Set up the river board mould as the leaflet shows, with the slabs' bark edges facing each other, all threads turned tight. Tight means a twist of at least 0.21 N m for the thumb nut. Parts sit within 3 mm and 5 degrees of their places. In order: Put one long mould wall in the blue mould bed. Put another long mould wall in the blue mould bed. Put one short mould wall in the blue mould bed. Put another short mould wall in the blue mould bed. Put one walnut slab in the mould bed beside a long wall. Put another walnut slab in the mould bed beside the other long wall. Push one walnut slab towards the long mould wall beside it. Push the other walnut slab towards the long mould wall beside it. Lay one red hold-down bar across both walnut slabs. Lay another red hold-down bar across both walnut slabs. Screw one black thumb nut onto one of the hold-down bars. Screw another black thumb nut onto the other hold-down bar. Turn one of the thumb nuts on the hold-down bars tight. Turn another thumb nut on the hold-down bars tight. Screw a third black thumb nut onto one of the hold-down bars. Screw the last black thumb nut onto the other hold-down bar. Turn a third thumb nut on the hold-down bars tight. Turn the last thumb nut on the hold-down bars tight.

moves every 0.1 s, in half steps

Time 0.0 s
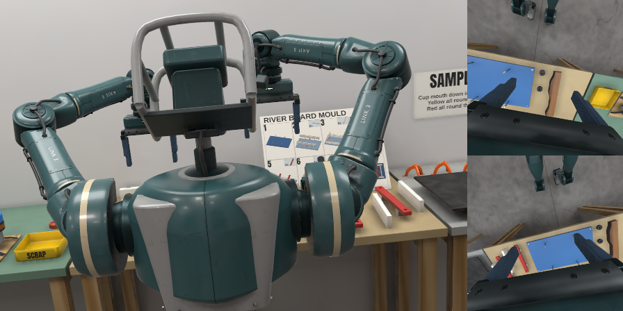C516 R517581570501600500400501498110e575540526 L437598591500600501400500497110e387556537

hold
R500496500 L500496500
R500484500e500484500 L500484500e500484500
R500466500e500466500 L500466500e500466500
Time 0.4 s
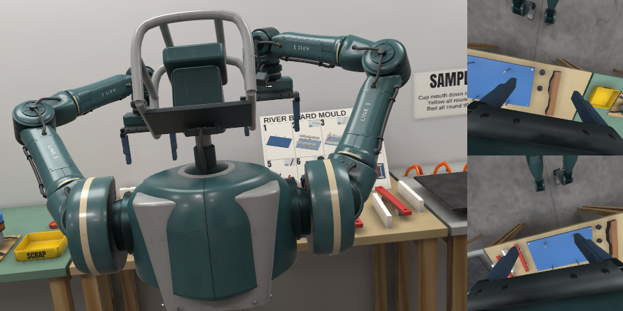C516 R517579570501600500400501498110e574539526 L437595591500600501400500497110e387555537

R500452500e500454500 L500452500e502454500
R500444500e498454500 L500444500e502452500
R500448500e498454500 L500448500e502454500
R500456500e500456500 L500456500e500456500
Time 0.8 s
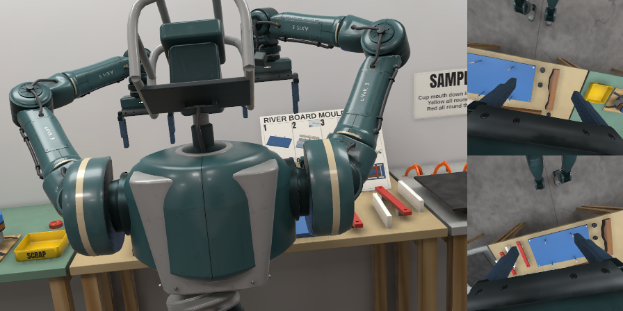C516 R517568570501600500400501498110e574529526 L437584591500600501400500497110e387545537

R500462500e500458500 L500462500e500458500
R500460500e500458500 L500460500e500458500
R500462500e500460500 L500462500e498460500
R500468500e502460500 L500468500e496462500
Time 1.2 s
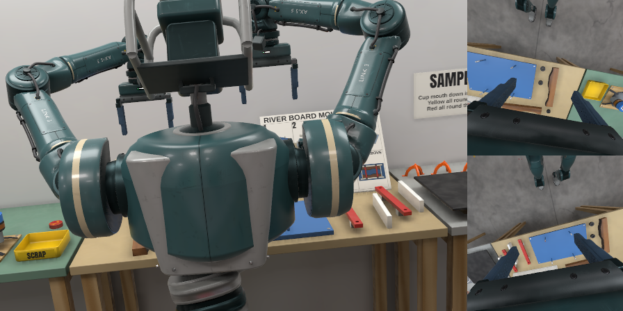C516 R517560570501600500400501498110e574520526 L437577591500600501400500497110e387536537

R500486500e504476500 L500486500e496476500
hold
hold
hold
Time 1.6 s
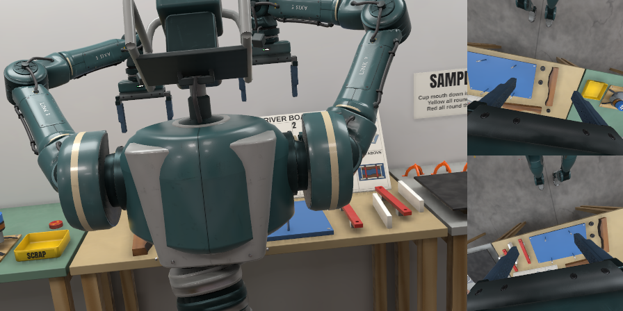C516 R517559570501600500400501498110e575517526 L437575591500600501400500497110e387533537

hold
hold
B504500499
B513501497
L500500502 B525502494
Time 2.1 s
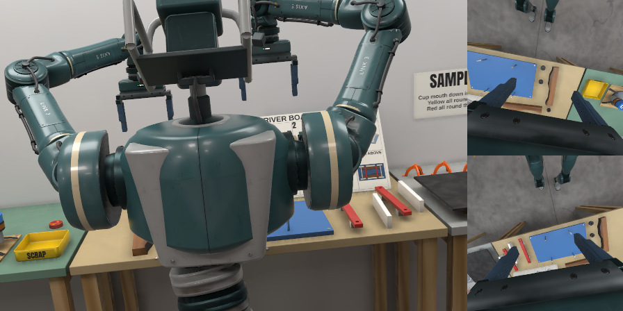C516 R517558571501600500400501498110e575517527 L437574593500600501400500498110e387533539

B537503491
B547503489
B555504488
B561504486
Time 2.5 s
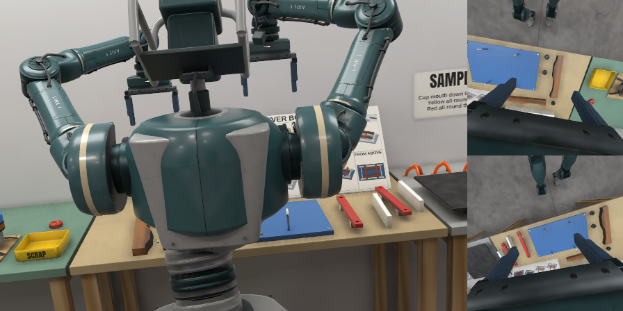C516 R518558589501600500400501501110e575517543 L439575613500600501400500501110e387533561

B565504485
R500500502 B567504484
B567504484
B565504484
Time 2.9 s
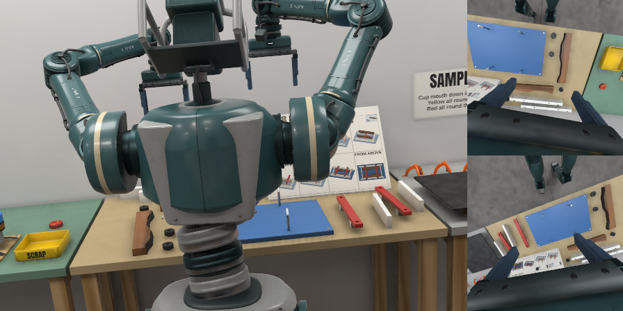C516 R521558616501600500400501506110e576517567 L443575644500600501400500505110e389533593

B561504486
B557504487
B549503489
B539503490
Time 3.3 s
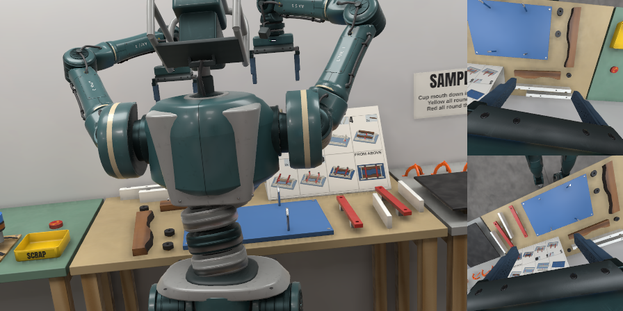C516 R525559639501600500400501510110e577517588 L448575670500600501400500509110e392533621

B528502493
B517501496
B507500499
hold
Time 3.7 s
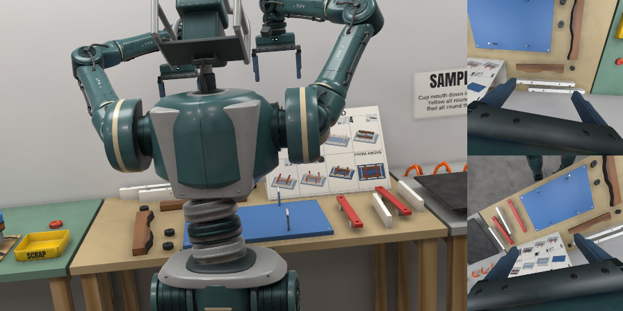C516 R527559647501600500401501511110e578517595 L450575679500600501401500511110e394533631

hold
hold
hold
L500504504500498500460
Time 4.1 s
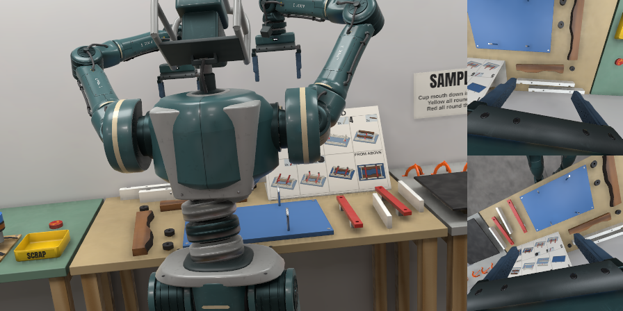C516 R527558646501600500401501511110e578517595 L450575678500600501401500511110e393533631

L499524512500484500460
L498550522500466500460
L498578534498450500460
L499594542500440500460
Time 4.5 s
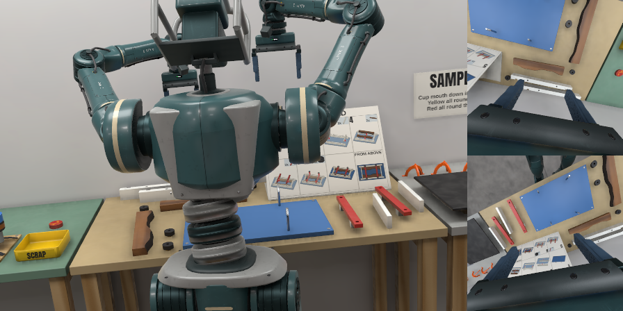C516 R527558646501600500401501511110e578517595 L450584682500600500401500489077e394536633

L497600547500434500463e515530525
L497600547500432500500e519530524
L497598547500434500500
L497602547500434500500
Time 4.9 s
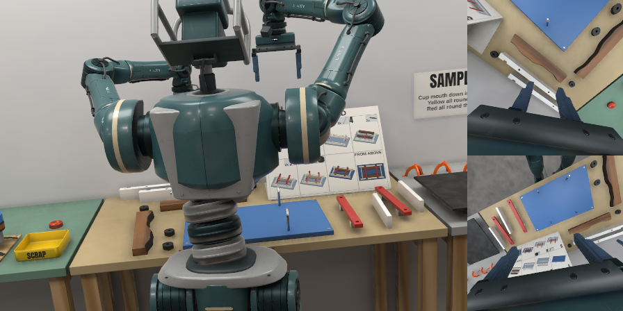C516 R527558646501600500401501511110e578517595 L449606692499600500417499444041e398544639

L497600549502434500500
L497600549502434500500
L499598546500434500500
L499598544500434500500
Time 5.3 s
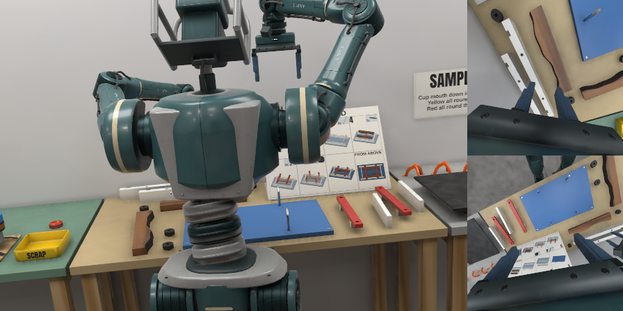C516 R527558646501600500401501511110e578517595 L449627702500600499453499412040e404554645

L499600546500434500500e547558523
L497596547502438500500
L498580538502448500500
L499560526502460500500
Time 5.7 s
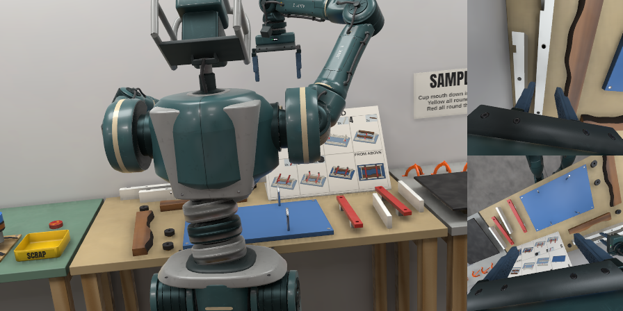C516 R527558647501600500401501511110e578517595 L448647711500600499496499400040e414568649

L500530514502478500500
L501510506
L500500502500500500500
hold
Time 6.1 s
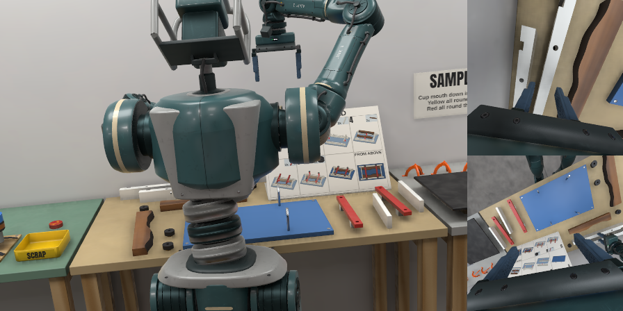C516 R527558646501600500401501511110e578517595 L448651713500600500506500400040e417571650

hold
L502516498
L502530498
L502538498
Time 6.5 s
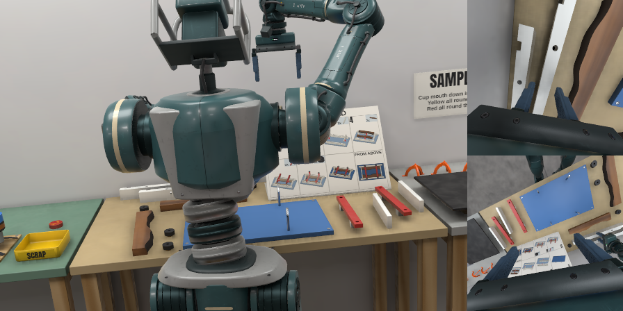C516 R527558646501600500401501511110e578517595 L449654713500600500506500400040e417573650

L500538500
L500536500
L500530502
L500518500
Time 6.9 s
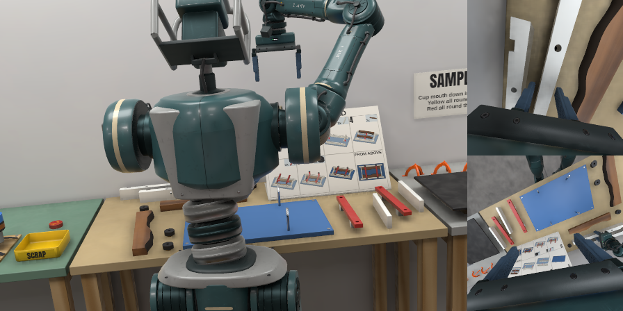C516 R527558646501600500401501511110e578517595 L449661713500600500506500400040e419579650

hold
L500500500
hold
L500500500500500500460
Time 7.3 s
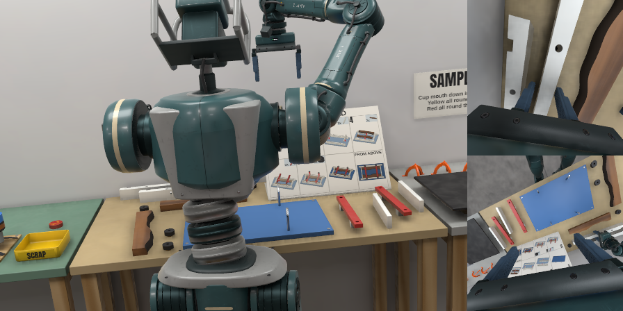C516 R527558646501600500401501511110e578517595 L449662713500600500506500400040e419579650

hold
hold
hold
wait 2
L500496500
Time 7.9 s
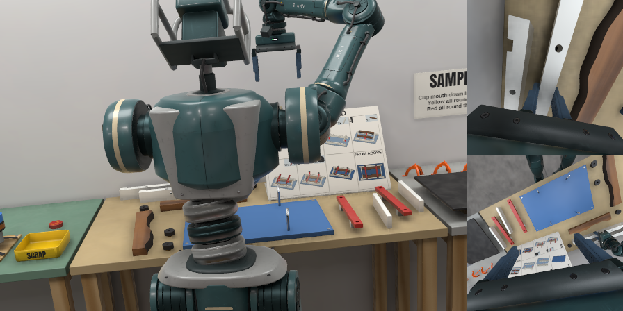C516 R527558646501600500401501511110e578517595 L449662713500600500506500400024e419579650

L500472500
L500444500e482466500
L500420500e476458499
L504410496e475452497
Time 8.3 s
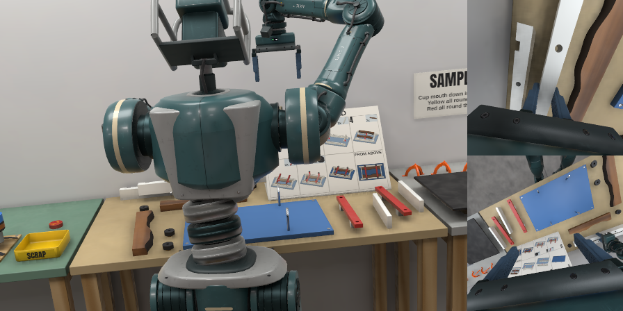C516 R527558647501600500401501511110e578517595 L449653713500600500506500400024e416573650

L512410481e471438491
L524424457e469436489
L538450425e466438486
L552476404
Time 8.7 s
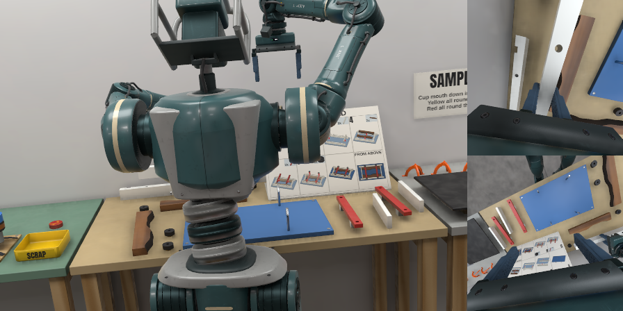C516 R527558647501600500401501511110e578517595 L453637705500600500506500400024e409560647

L559492391
L560496389
L561498389
L561500391
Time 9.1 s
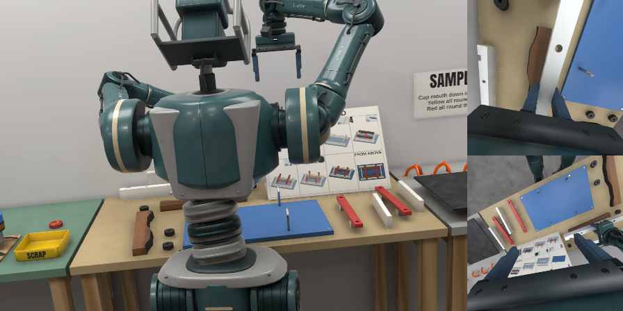C516 R527558647501600500401501511110e578517595 L466636681500600501506501400024e407552645

L561500391e530468497
L561498391498500502500
L561498389
L559498391
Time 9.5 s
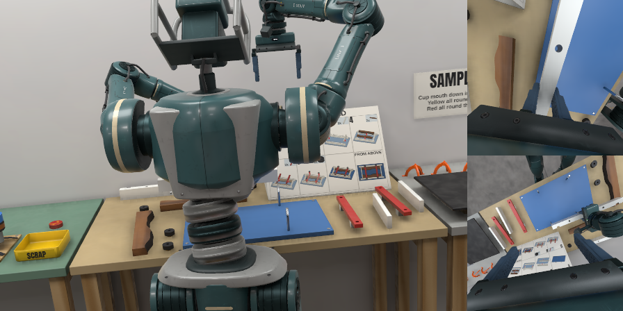C516 R527558647501600500401501511110e578517595 L479637658500600500506500400024e414546644

L559498391
L561498391
L561498393e577480490
L561498393e585480485
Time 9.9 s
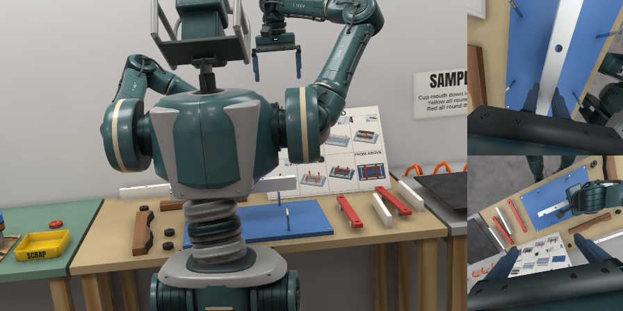C516 R527558647501600500401501511110e578517595 L492637636500600500506500400024e428542643

L559498391
L555498398
L545506417
L530512444
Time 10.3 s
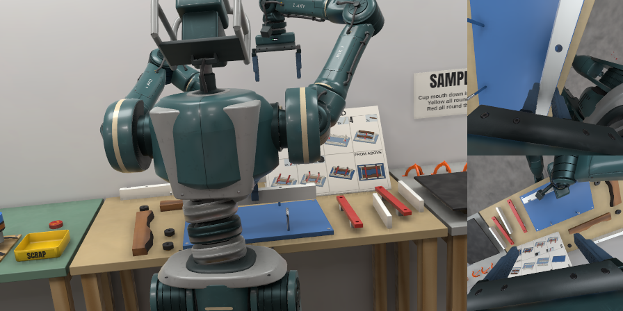C516 R527558646501600500401501511110e578517595 L503637614500600500506500400024e446540639

L515510474
L505502491
hold
hold
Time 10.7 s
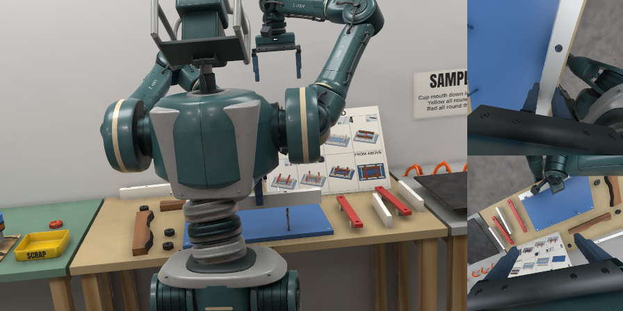C516 R527558647501600500401501511110e578517595 L505639611500600500506500400024e450541638

L502502500500498500500
L504506500502498498500
L502510500
L500514500
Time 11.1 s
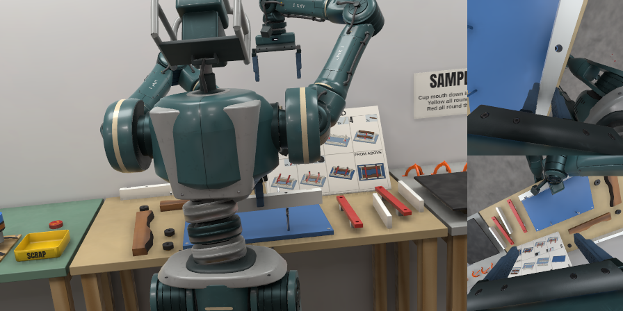C516 R527558647501600500401501511110e578517595 L506640611502600501507501400024e450541638

L500526500
L500540502
L500550500e512546515
L500554500e505568524
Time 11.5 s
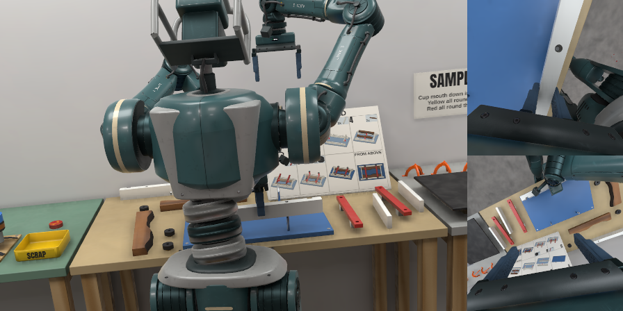C516 R527558646501600500401501511110e578517595 L506648611502600500506500400024e453547640

L498552500e499574524
L500542500e496562519
L500526500e493544513
L500514500e497530506
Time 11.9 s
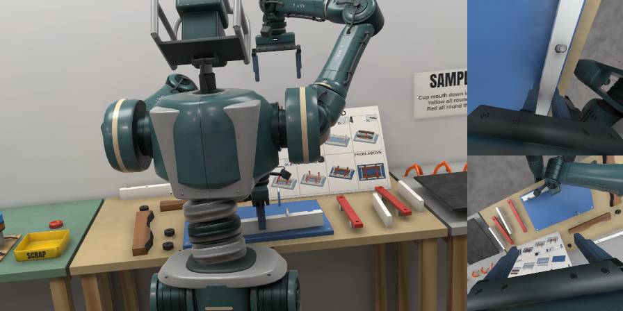C516 R527558647501600500401501511110e578517595 L506658611501600501507500400024e452560644

L500506500
hold
hold
hold
L500500500500500496518
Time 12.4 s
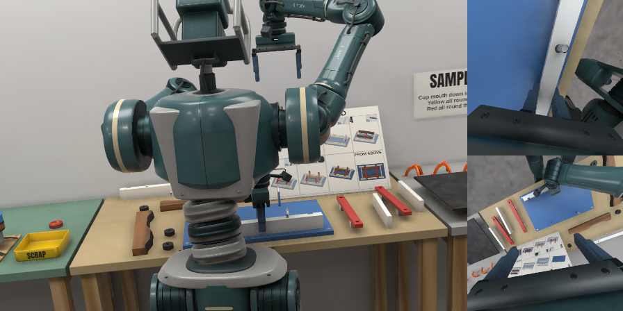C516 R527558647501600500401501511110e578517595 L505658611500600500507500400024e453562644

hold
hold
hold
hold
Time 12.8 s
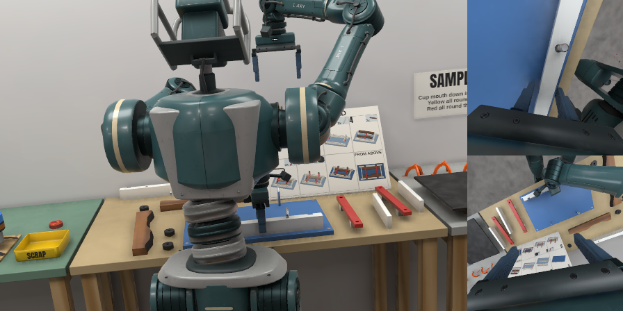C516 R527558647501600500401501511110e578517595 L506658611501600500507500400042e452562644

hold
L498484502500498500500
L495454507500494500500
L480436518500478500500
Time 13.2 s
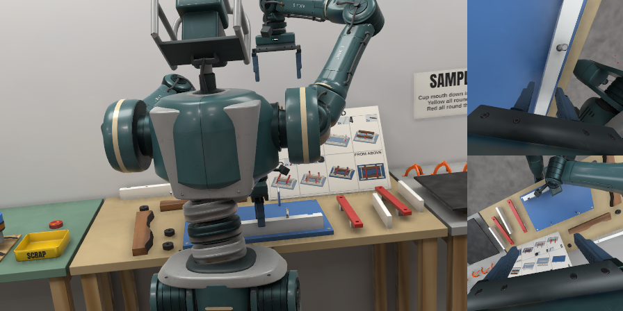C516 R527558647501600500401501511110e578517595 L505652612502600500510500401042e450559645

L458434539500452502500
L440444557500430502500
L430462564500420500500
L427472566500414502500
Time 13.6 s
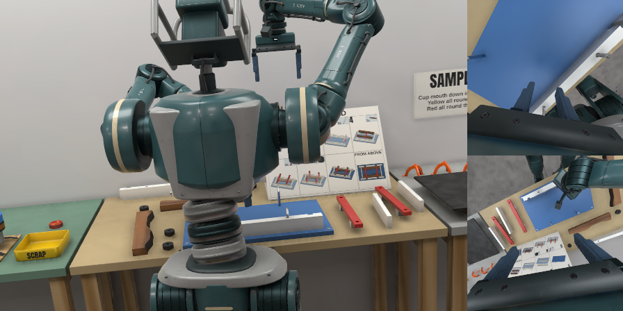C516 R527558647501600500401501511110e578517595 L492642624501600501558500418042e433550646

L425476566498412502500e409470492
L427476568498414502500
L427476566500416502500
L427476566500414502500
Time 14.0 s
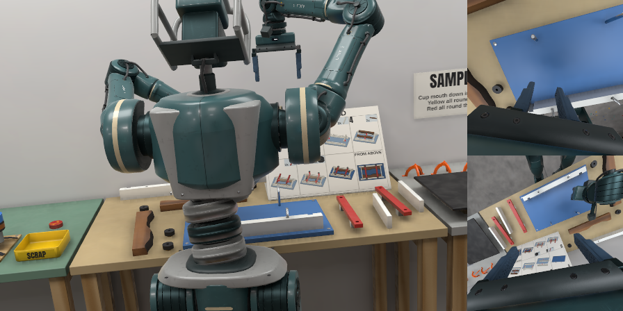C516 R527558647501600500401501511110e578517595 L476637638500600500595500469042e413545644

L427474566500414500500
L429474568500416500500
L427474568500414502500
L436478559500424502500e451488473
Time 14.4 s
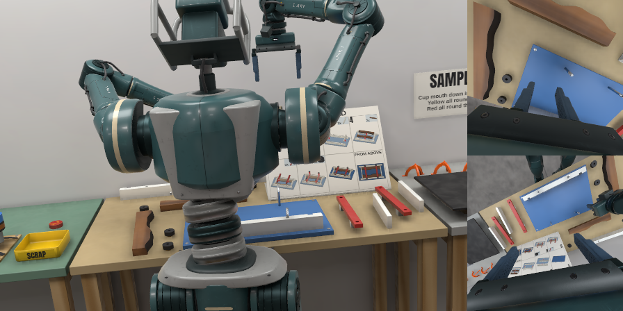C516 R527558646501600500401501511110e578517595 L462632650500600500597500524042e396543638

L449482548500440502500e459494478
L467490530500462500500e473506489
L485496514500484500500e485508496
hold
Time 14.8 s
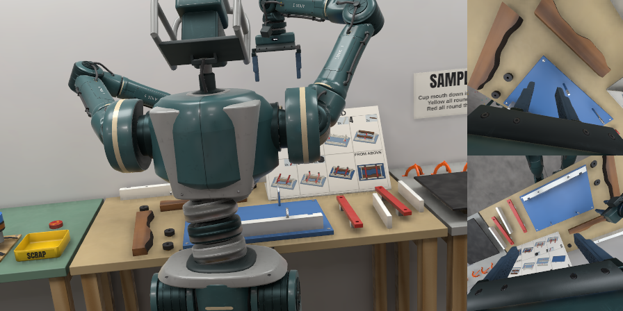C516 R527558647501600500401501511110e578517595 L454629657501600500585500553042e390543635

hold
hold
hold
B500500501
B503503511
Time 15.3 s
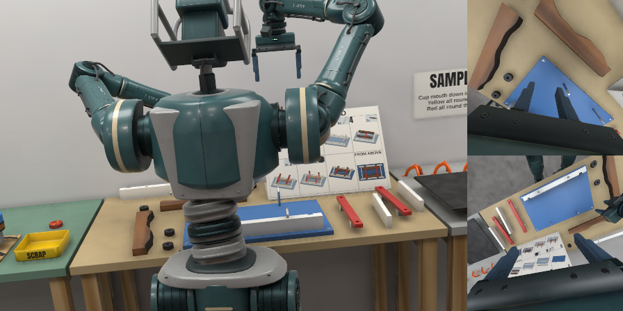C516 R527558647501600500401501511110e578517595 L454629657500600500585500552042e390543635

B508507528
B513511545
B516513552
B515512547
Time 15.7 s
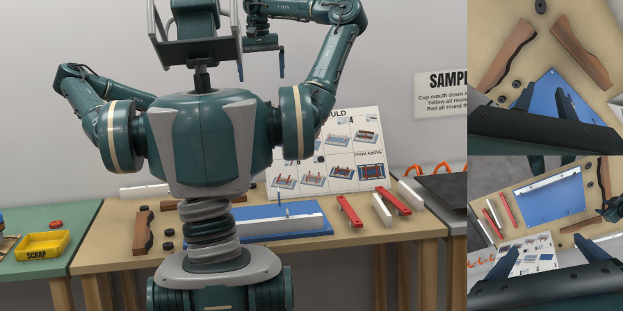C516 R512558656501600500400501500110e569517611 L439629659500600500579500561042e378543629

B510509533
hold
hold
hold
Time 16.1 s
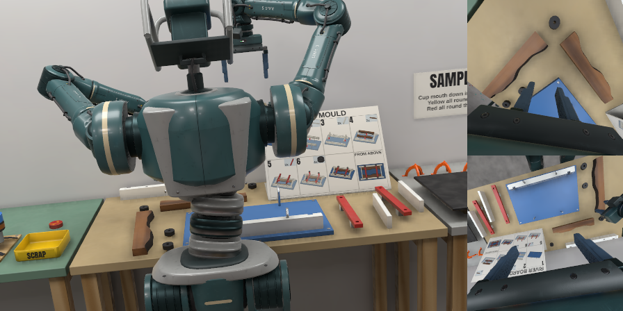C516 R504558661501600500400501494110e564517619 L431629659501600500575500566042e371543626

hold
hold
hold
hold
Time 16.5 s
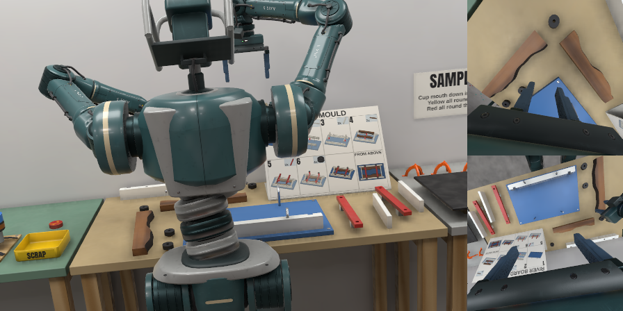C516 R504558661501600500400501494110e564517618 L432629659500600500575500566042e372543626

L500500504500498500500
L496508526502490496500
L495516550506480492500
L491524578511470491500
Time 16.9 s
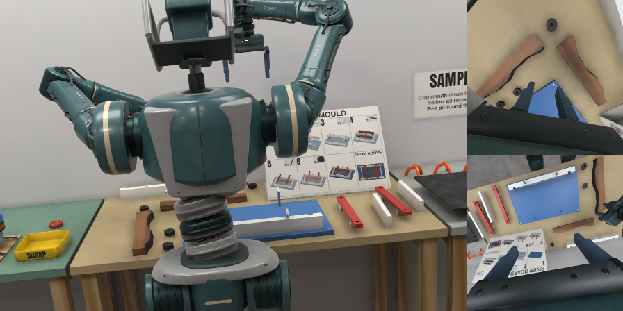C516 R505558661501600500400501494110e564517618 L431631664503600502570496571042e371545627

L490528594513464491500e499542518
L487530601517460491500e503548522
L485532603517458491500e511538523
L485530603519460491500e520530525
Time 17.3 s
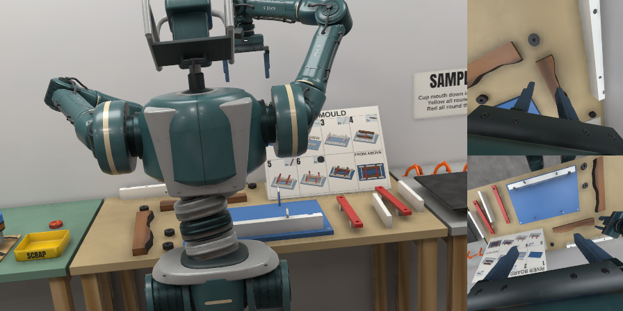C516 R504558661501600500400501494110e564517618 L428637685507599514547484587042e373553631

L485530605518460493500e528528528
L485530605518458493500e534526528
L485530605520458495500
L485530603520460497500
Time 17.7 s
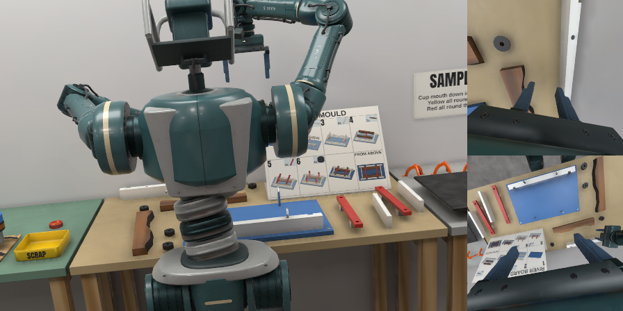C516 R505558661501600500400501494110e564517618 L425643704507596526522473594042e380559637

L483528601520460499500
L487522585516466499500
L490516561512476501500
L494508532508488501500
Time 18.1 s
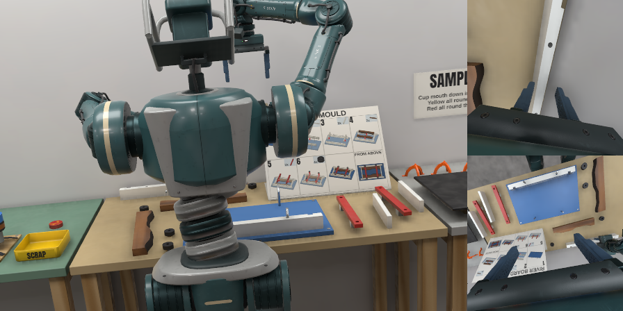C516 R505558661501600500400501494110e564517618 L422648724498592539496461592042e389567643

L497502512
L500500502
L502500500500500500500
L500504500
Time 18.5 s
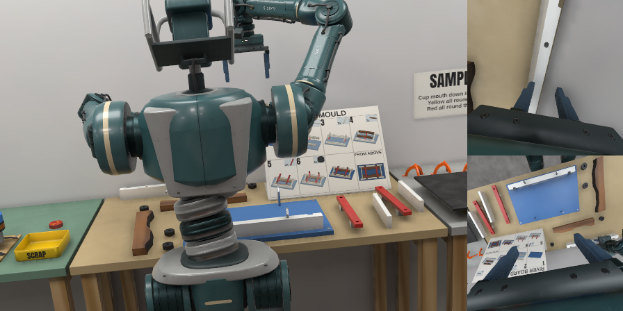C516 R504558661501600500400501494110e564517618 L422649726497591541495459591042e390568643

L498518500
L496534500
L498540500e500534502
L500540500e498534500
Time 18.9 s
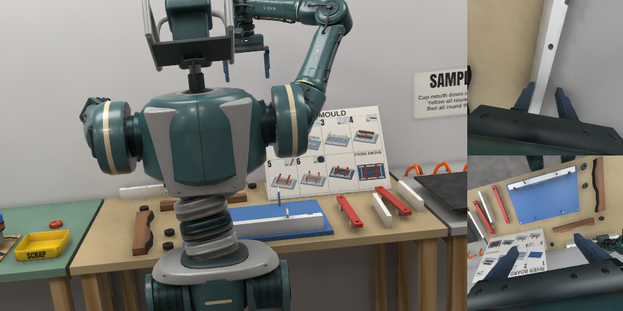C516 R505558661501600500400501494110e564517618 L421654726498591540495459591042e391572644

L500538500
L500532500
L500518500
L500506500
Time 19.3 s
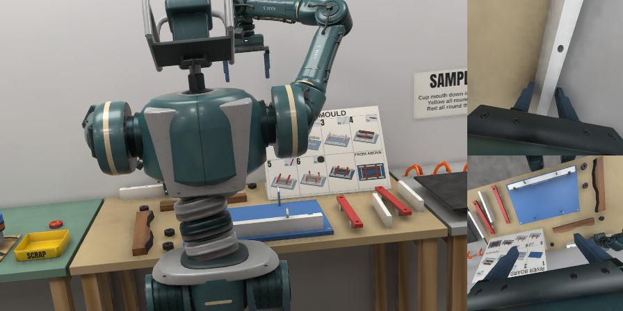C516 R505558661501600500400501494110e564517618 L421661726497591540494459591042e392577644

hold
hold
R500500500500500500460 L500500500500500500460
R500500500500500500460 L500500500500500500460
